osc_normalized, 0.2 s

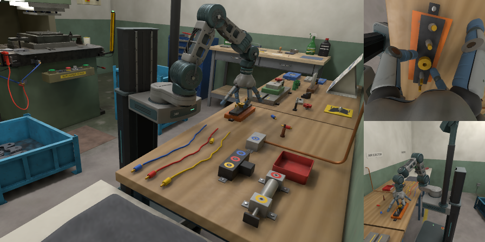R 313 322 62, 0 0 -100, 93 -38 0, 50, tips 0 -34 157, 116 0 145, 0 35 157, -116 0 145. Base. Camera 1023 -812 492, -66 65 -39, 68 73 5

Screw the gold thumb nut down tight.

[0.000, 0.003, 0.000, 0.001, 0.000, 0.664, 0.36, 0.000, 0.000, 0.000, 0.017, 0.000, -0.013, 0.000, -0.007, 0.000, -0.019, 0.000, -0.016, 0.000, 0.000, 0.000]
